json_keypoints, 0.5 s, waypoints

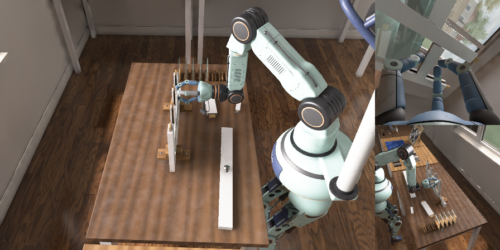R 493 -253 197, 100 3 4, -4 1 100, 22, tips 0 -38 147, 9 5 146, -9 5 147. Base. Camera 414 805 1097, 2 -69 -72, -100 -3 0
{"arm": {"points": [373.4, -256.6, 192.7, 494.1, -253.4, 175.9, 492.5, -252.9, 218.3], "thumb": [0.0, -38.0, 147.1], "index": [8.6, 4.9, 146.4], "middle": [-8.5, 4.7, 146.7]}, "base": [0.0, 0.0, 0.000]}

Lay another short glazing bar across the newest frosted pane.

{"arm": {"points": [366.6, -252.9, 196.1, 486.9, -251.6, 176.5, 486.3, -251.4, 219.1], "thumb": [0.0, -38.9, 147.3], "index": [8.5, 4.9, 146.3], "middle": [-8.4, 4.6, 146.7]}}
